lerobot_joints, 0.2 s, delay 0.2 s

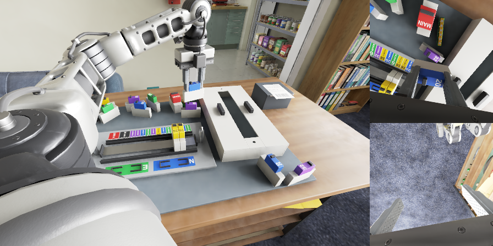R joints 10 121 17 112 -50 101 -153, 298 -358 300, 0 0 -100, 0 100 0, 110. L joints 84 67 -68 85 -94 107 90, 454 427 150, 0 0 -100, 95 -30 0, 42. Torso joints 378. Base. Head 49 40. Camera 96 64 411, 51 58 -64, 75 -66 0
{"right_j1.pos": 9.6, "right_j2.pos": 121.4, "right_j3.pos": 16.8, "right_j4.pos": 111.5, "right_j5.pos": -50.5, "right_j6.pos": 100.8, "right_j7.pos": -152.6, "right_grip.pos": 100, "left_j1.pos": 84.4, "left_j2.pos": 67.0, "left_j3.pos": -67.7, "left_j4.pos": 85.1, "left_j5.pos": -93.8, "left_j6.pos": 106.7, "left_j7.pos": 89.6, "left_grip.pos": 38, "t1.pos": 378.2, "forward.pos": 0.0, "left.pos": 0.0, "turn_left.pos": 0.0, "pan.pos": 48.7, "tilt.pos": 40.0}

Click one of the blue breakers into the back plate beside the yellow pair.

{"right_j1.pos": 9.7, "right_j2.pos": 121.4, "right_j3.pos": 16.8, "right_j4.pos": 111.5, "right_j5.pos": -50.5, "right_j6.pos": 100.8, "right_j7.pos": -152.6, "right_grip.pos": 100, "left_j1.pos": 83.7, "left_j2.pos": 69.3, "left_j3.pos": -66.8, "left_j4.pos": 91.8, "left_j5.pos": -91.8, "left_j6.pos": 107.1, "left_j7.pos": 76.8, "left_grip.pos": 26, "t1.pos": 378.2, "forward.pos": 0.1, "left.pos": 0.0, "turn_left.pos": 0.0, "pan.pos": 48.6, "tilt.pos": 40.0}
